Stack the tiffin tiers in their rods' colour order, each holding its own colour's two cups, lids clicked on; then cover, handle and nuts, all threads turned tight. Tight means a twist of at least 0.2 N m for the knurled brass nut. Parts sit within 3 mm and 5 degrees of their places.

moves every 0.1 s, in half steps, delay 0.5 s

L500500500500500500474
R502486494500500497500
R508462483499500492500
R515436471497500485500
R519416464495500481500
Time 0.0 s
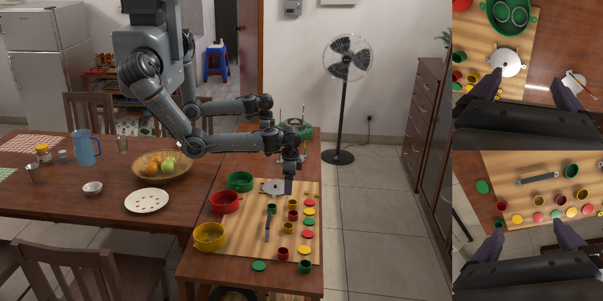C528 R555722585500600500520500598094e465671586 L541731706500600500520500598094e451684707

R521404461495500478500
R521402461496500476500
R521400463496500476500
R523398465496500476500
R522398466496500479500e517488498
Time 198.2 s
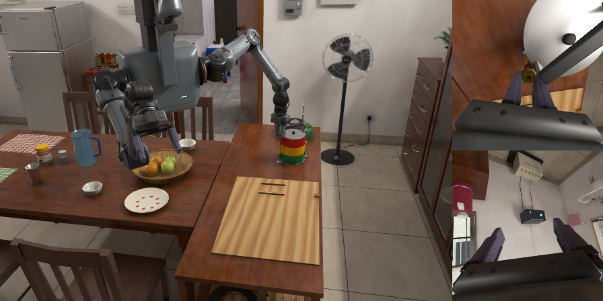C528 R451636496536562430589500546094e408678578 L565746754500600500583499445023e523615767

L500500510500616500500e531478474
L502500507500610500500e527484475
L503500505500596500510
L503500502500552500508
L501500498500502500500
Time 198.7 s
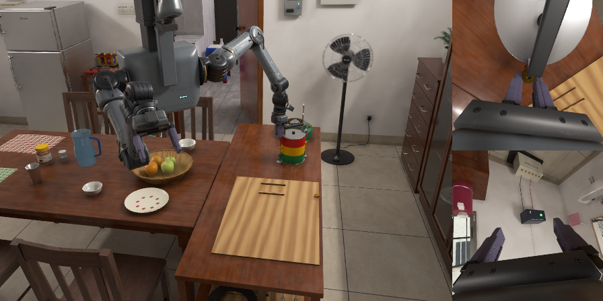C528 R451636496535562430589500546094e408678578 L564746755500600500533499406023e527611763

L501500493500452500500
L500500490500416500500e472512526
L500500490500394500500e465518531
L501500493500384500500e468522528
L503500492502384501500
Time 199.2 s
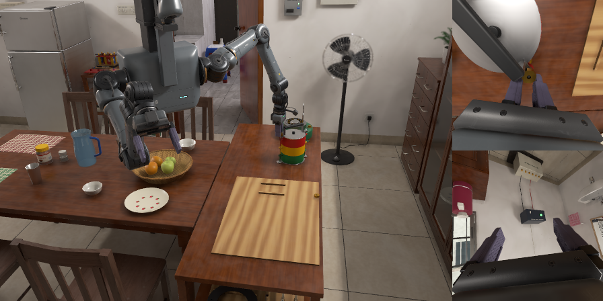C528 R451636496535562430589500546094e408678577 L564746757500600500459500409023e534606757

L505500491500386500500e470528525
L505500494500390500500e471530523
L504500498500402500469e479528517
L504500498500448500500
L503500500500498500500
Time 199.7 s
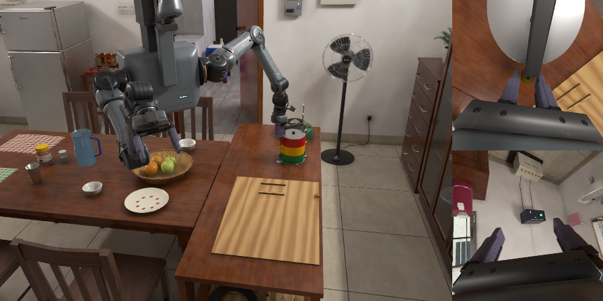C528 R451636496536562430589500546094e408678578 L564746755500600500544499410031e528610763

L498500503500548500500
L495500503500580500500e518482486
L495500503500572500500
L498500503500552500500
L498500503500542500500
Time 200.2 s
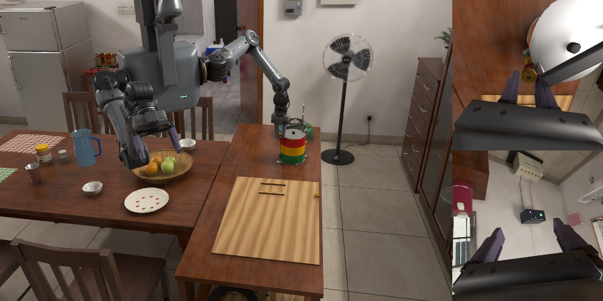C528 R451636496536562430589500546094e408678578 L565746753501600500593499464031e522617768

L499500502500538500500
L499500502500538500500
L499500502500544500500
L499500504500572500500e516488487
L499500507500600500500
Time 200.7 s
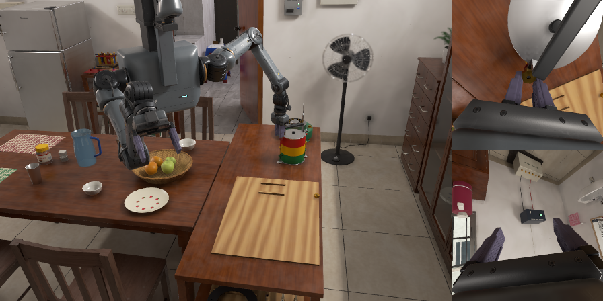C528 R451636496536562430589500546094e408678578 L564746754500600500560499420023e525612765

L501500508500606500500
L502500507500596500510e527488475
L503500502500552500507
L501500498500502500500
L499500494500452500500
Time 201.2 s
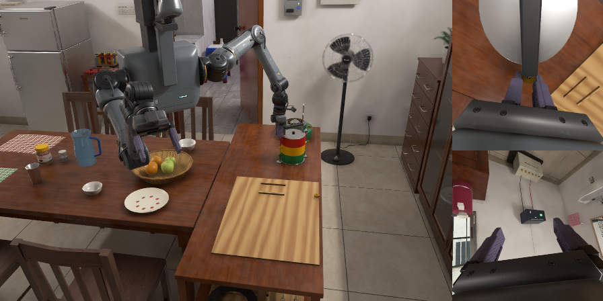C528 R451636496536562430589500546094e408678578 L564746756500600499510499401023e529609762

L498498493502414501500e474512523
L499500492500394500500
L502500491500386500500
L503500492500384500500e469526526
L506500492500384500500e469530526
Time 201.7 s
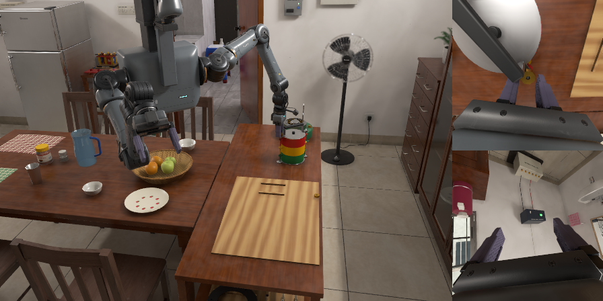C528 R451636496535562430589500546094e408678578 L564746757500600499465499406032e534607757

L505500494502390501500e471532523
L505500497502404501500e479528517
L504500498500442500500
L503500500500480500500
hold
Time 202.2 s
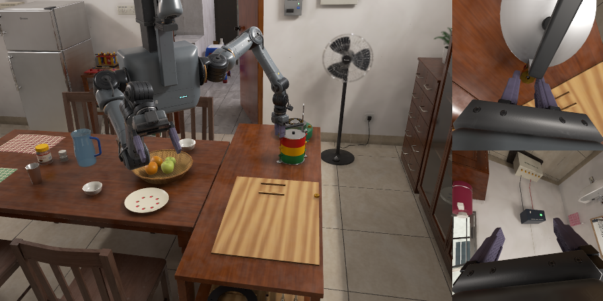C528 R451636496536562430589500546094e408678578 L565746754501600499562499422030e526612764

hold
L500500500500508500470
L499500502500518500500
L496500502500546500500
L495500503500574500500
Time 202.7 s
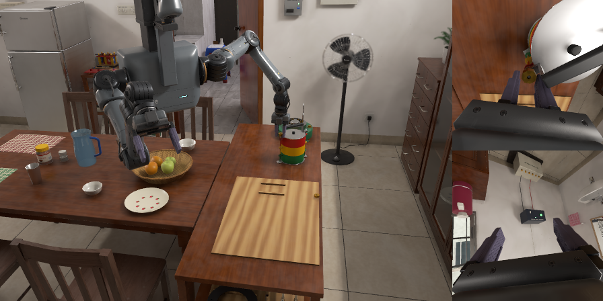C528 R451636496536562430589500546094e408678578 L566746754500600500595500468030e521617768

L495500503500592500500e521476483
L495500506500600500500
L497500508500602500500
L499500507500602500500e525480479
L502500507500598500500
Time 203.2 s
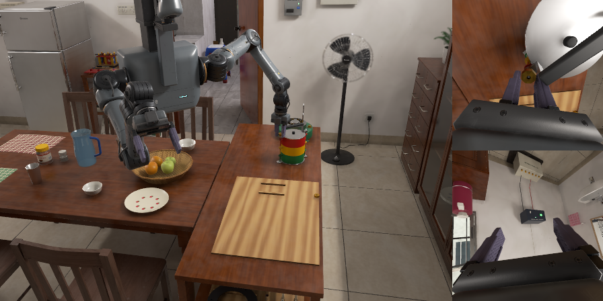C528 R451636496536562430589500546094e408678578 L565746754500600500584500445024e523615767

L502500507500586500500
L503500502500552500500
hold
hold
L502500497500500500500
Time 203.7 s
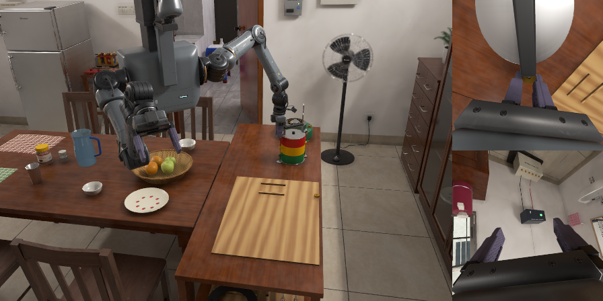C528 R451636496535562430589500546094e408678578 L564746756500600500505500400023e530609761

L502500497500500500510
L502500497500500500508
hold
hold
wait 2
L499494502
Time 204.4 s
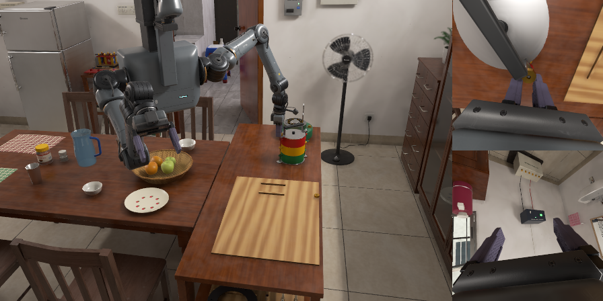C528 R451636496536562430589500546094e408678578 L564746757500600500473500404023e533607758

L499472502
L500448500e471464508
L504430495e464454507
L506432482500498500509
L517464460499488502500
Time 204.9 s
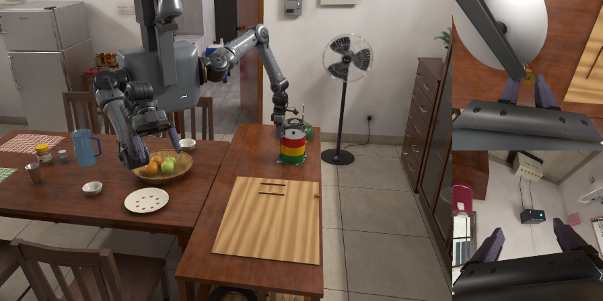C528 R451636496536562430589500546094e408678578 L564746756500600500473500404031e533607758

L527502437499476502500
L534530418500468500500
L538544410500464500500
L540548407500464500500e556564478
L540548407500464500500e554564474
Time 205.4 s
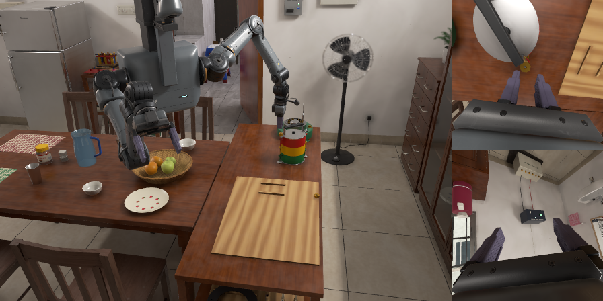C528 R451636496536562430589500546094e408678578 L565731754500600500475500403031e526597759

L539548409500464500500e554560464
L539548409500464500500e555562457
L540548407501462498500
L540546407501462498500
L537548407500464500500
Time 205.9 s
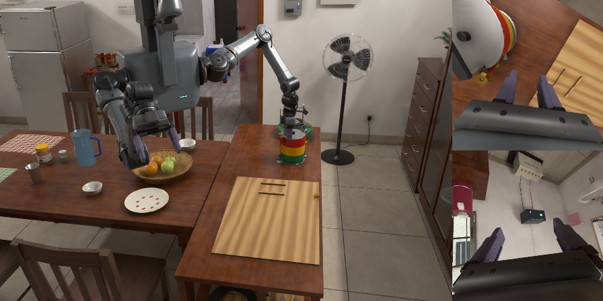C528 R451636496535562430589500546094e408678578 L575741730500600500506500400040e537608755

L539548409500464500500
L539548409500464500500
L540548407500462500500
L540548407498462499500
L539546409500464497500
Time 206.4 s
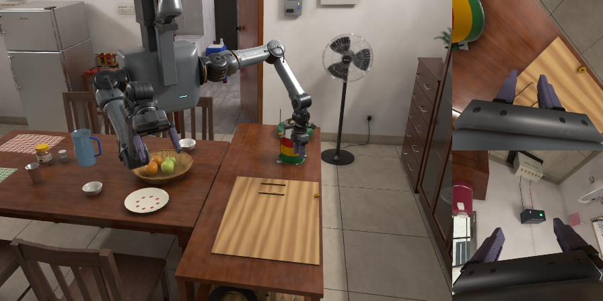C528 R451636496535562430589500546094e408678578 L586754705500600500540500408040e552624741

L535546413501466498500
L533544419500468500500
L525540443500478500500
L514536470500488500500
L506522489
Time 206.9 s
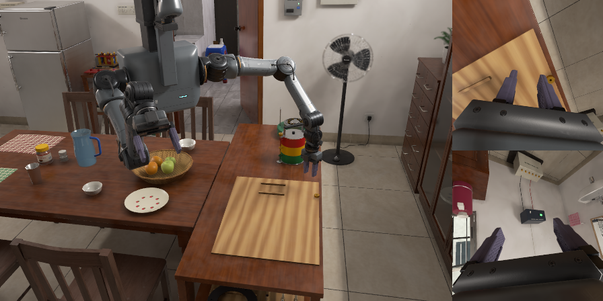C528 R451636496535562430589500546094e408678578 L597767680500600499569500428040e563640719

hold
hold
hold
L500516503
L500532503
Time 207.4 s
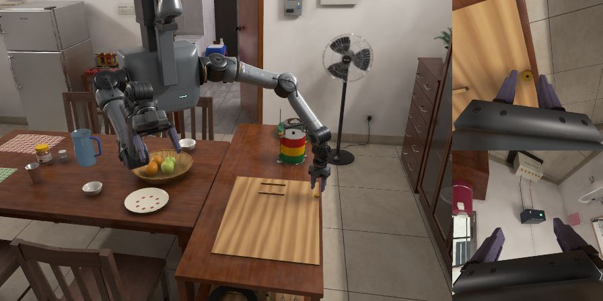C528 R451636496535562430589500546094e408678578 L603778664499600500583500444040e564654698

L499536502
L500530500501500498460
L502520501
L500512500
hold
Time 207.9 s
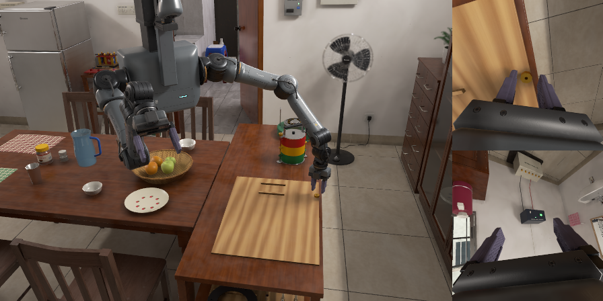C528 R451636496536562430589500546094e408678578 L604781664500600500583500444040e563655696

hold
hold
hold
L500478500
L500456503
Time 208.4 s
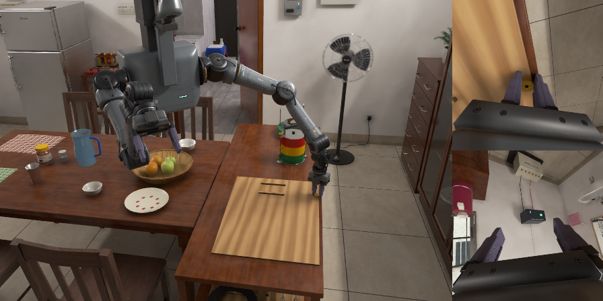C528 R451636496536562430589500546094e408678578 L603787664500600500583500444023e561661692

L504452524e516454538
L502458545499498502500
L498458570499494502500
L500456587500492500500
L501454595500494500500
L501452595499494502500
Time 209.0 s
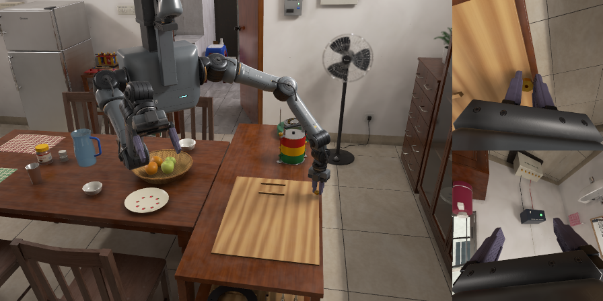C528 R451636496536562430589500546094e408678578 L603781665501600500583499444023e562657696

L501452595499492502500
L501454595502494501500
L501454592502494501500
L501454592500492500500
L500454594500492500500
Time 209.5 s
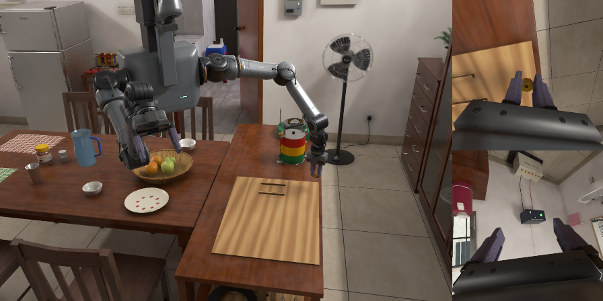C528 R451636496536562430589500546094e408678578 L604769686501600500586499448023e563644714

L501454595500494500500
L502452594500494500500e470468548
L502452594500494500500e468468546
L501454592500494500500
L500454594500492500500
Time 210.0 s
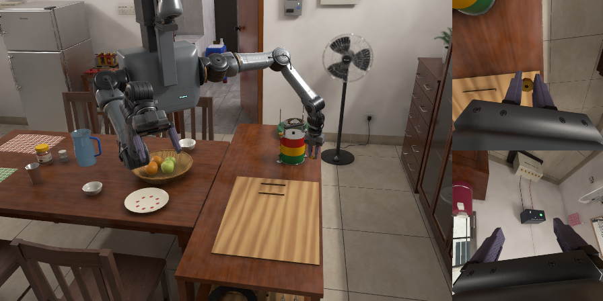C528 R451636496536562430589500546094e408678578 L604756712500600500589500455023e558631731

L500454594500492500500
L501452595500494500500
L502454594500494500500
L502454591500494500500
L500460587500494500500
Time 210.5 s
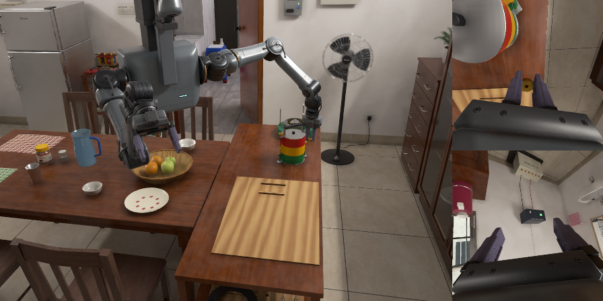C528 R451636496536562430589500546094e408677578 L605743738501600500592500460023e550621744

L501468577500494500500
L501492554
L502516530
L501530511
L500528503
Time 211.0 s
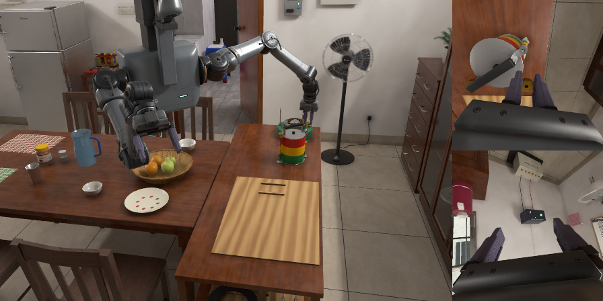C528 R451636496536562430589500546094e408678578 L605730764501600500594499466023e544614750

L500518500
hold
hold
hold
L500518500
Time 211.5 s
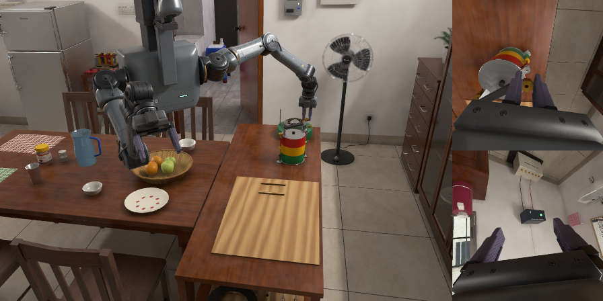C528 R451636496536562430589500546094e408678578 L605732774500600500595500468023e545617750

L500536500500498500500
L500542497
L500538500
L500530500
L501520498
L501516498
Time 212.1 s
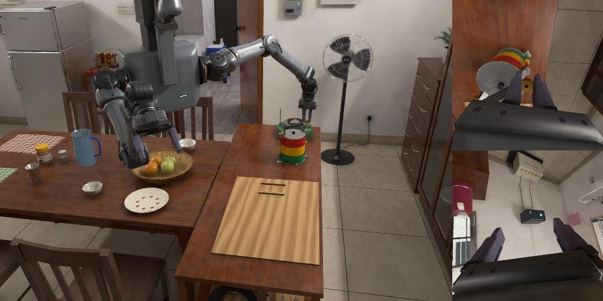C528 R451636496536562430589500546094e408678578 L605735774500600500595500468023e546619749

L500512500500504500500
L501508498500524500500
L502508497500548500500
L504508495501578498500
L505508494501604498500
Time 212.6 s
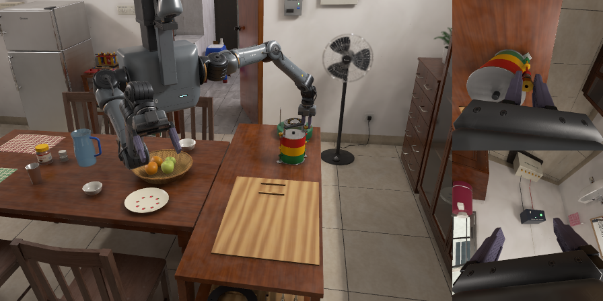C528 R451636496536562430589500546094e408678578 L605744774501600500595499468023e548625747

L505508491501618498500
L503508490501618498500
L500508490501614498500e508498486
L499508492501606498500e506498489
L498508493500588500500e503500492
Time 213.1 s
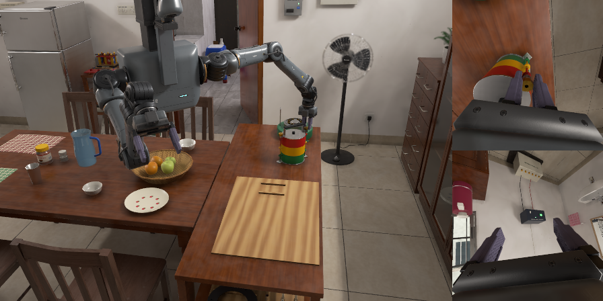C528 R451636496536562430589500546094e408678578 L606744774500600499578499438023e550625745

L498508493500566500500e502500494
L498508496501536498500e507504495
hold
hold
hold
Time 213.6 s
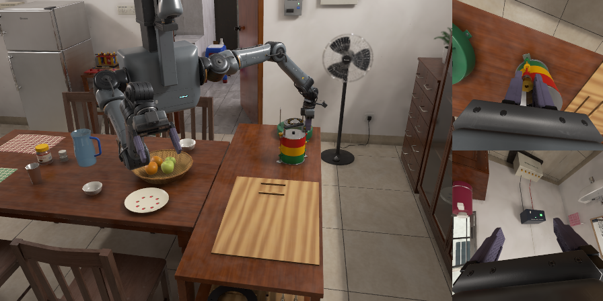C528 R451636496535562430589500546094e408678578 L607744771500600500485500401023e553624740

L499498502500474500500
L499490504500442500500
L499478507500414500500
L500470510500396500500
L503464512500388500500
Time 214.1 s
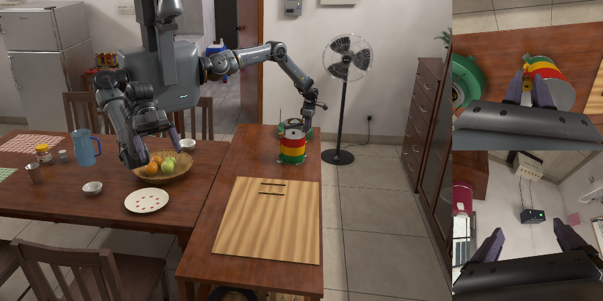C528 R451636496536562430589500546094e408678578 L607744771499600500456500410023e554623740

L505460517500386500500
L503458515500390500500
L500454513500396500500
L498460509500416500500e479490524
L499470507499440502500e488504516
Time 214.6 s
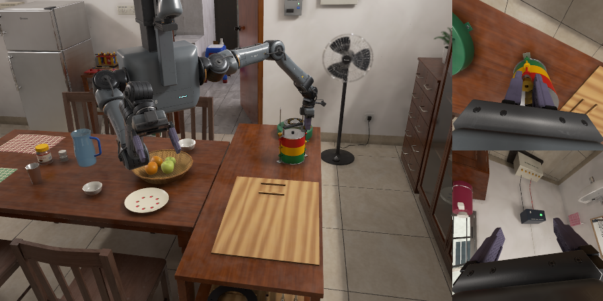C528 R450636496535562430589501546094e408678578 L606743771500600500514500401023e551622742

L500482503499466502500
hold
hold
hold
hold
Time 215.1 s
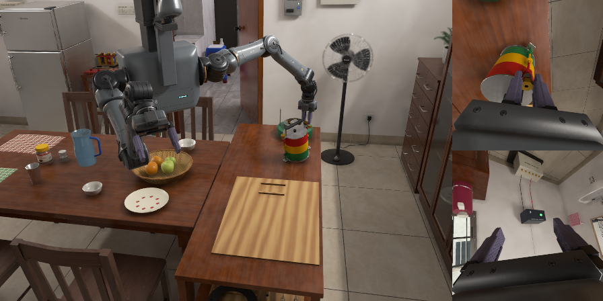C528 R450636496535562430589500546094e408678578 L605735774501600500589499455023e545618749

hold
L505490504499502502500
L505490507499506502500
L504490508499512502500
L504492511499516502500
L506492512499520502500
L506494512500522503500
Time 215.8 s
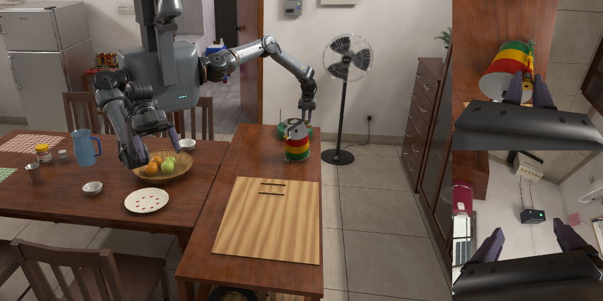C528 R450636496535562430589500546094e408678578 L605734774501600500595499468023e544619751

L504494514500524503500
L506494512499524504500
L504494514499522504500
L504496514499522502500
L504496514499522502500
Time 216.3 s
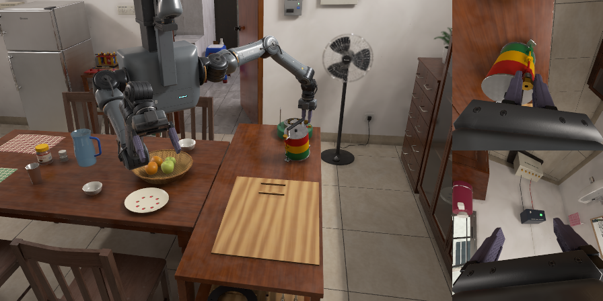C528 R450636496535562430589500546094e408678578 L605734775500600498590499457023e545620750

L504496511499522502500
L504498511499520502500
L504498511499518502500
L504500511499518502500
L505502509499516502500
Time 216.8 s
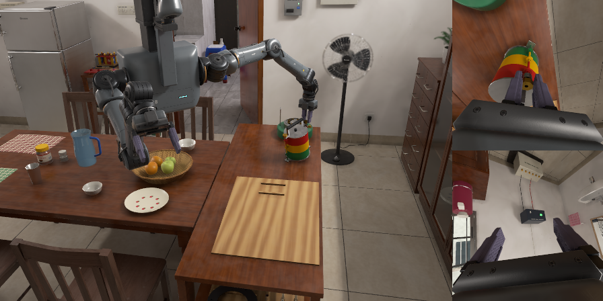C528 R450636496535562430589500546094e408678578 L605736778497600497578501438023e548622747

L504502508499510502500
L502504504500506500500
L500504503
L500506500
L497508498501500498500
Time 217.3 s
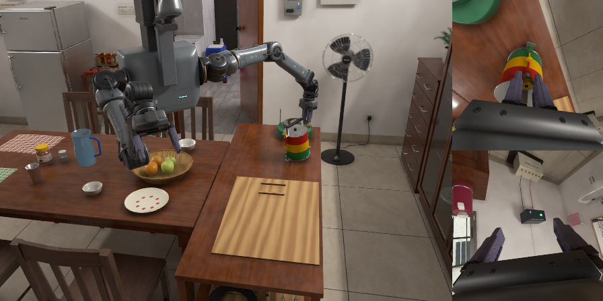C528 R451636496535562430589500546094e408678578 L606737780495600496565500424023e550625745

L495508496
L494510495500500500500
L495512493501500498500
L498508496
L498506499502500497500
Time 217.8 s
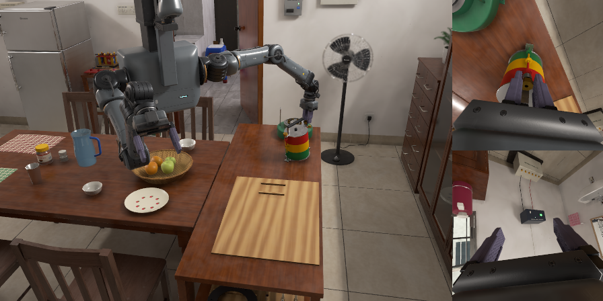C528 R451636496536562430589500546094e408678578 L607738782495600496561500421023e551628744

L500506500e502494494
L498506499501500498500e505494491
L498506496501500498500
L497508495501500498500
L497508495501500498500
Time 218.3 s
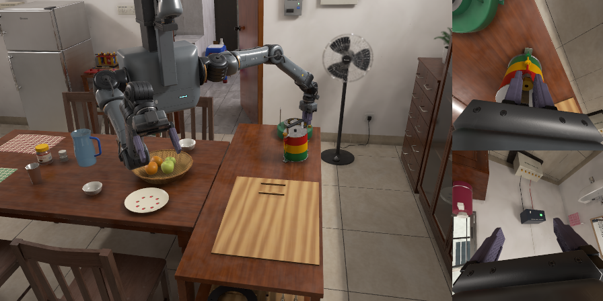C528 R451636496536562430589500546094e408678578 L606741782497600498561500421023e550628744

Le505498494
L498502499
hold
hold
hold
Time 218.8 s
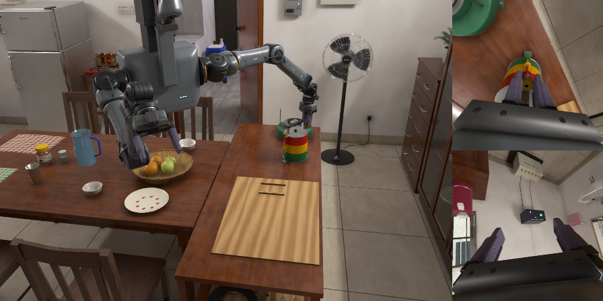C528 R451636496536562430589500546094e408678578 L607742782499600500560500420023e551627744

hold
hold
hold
R500502500 L498502496
R500506500e500508500 L498506496e502504497
R500510500e500510500 L498510496
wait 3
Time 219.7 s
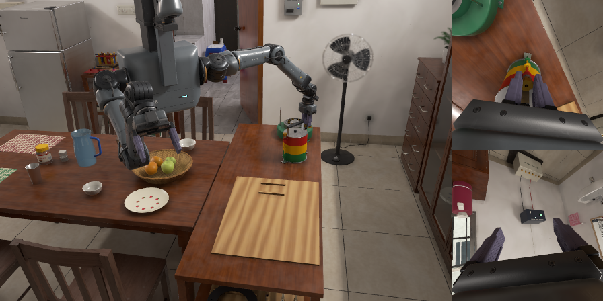C528 R451636496536562430589500546094e408678578 L607743782500600500560500420023e552627743

hold
L498492499500500500500
hold
hold
L502494501
L502490501500500500500
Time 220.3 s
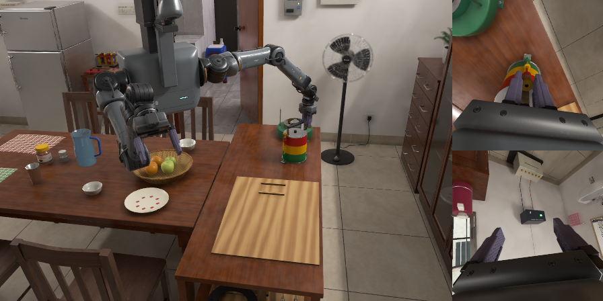C528 R451638496536562430589500546094e408679578 L607744782500600500560500420023e552628742

hold
hold
hold
L502490501500500500500
hold
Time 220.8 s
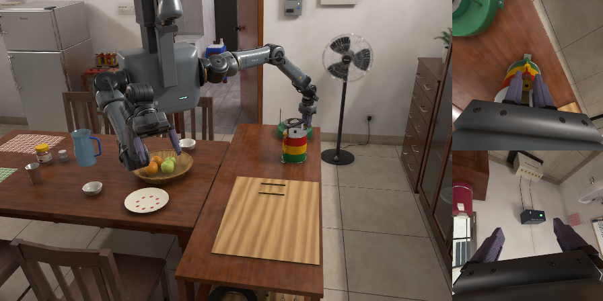C528 R451638496535562430589500546094e408679578 L607744782500600501560500420023e552628742

L503490502
hold
hold
L503500502500500500510
hold
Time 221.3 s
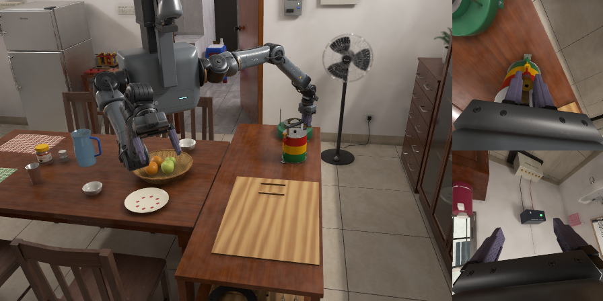C528 R451638496535562430589500546094e408679578 L606743781501600501560500420023e552626743

hold
hold
hold
hold
hold
L500500500499500502500
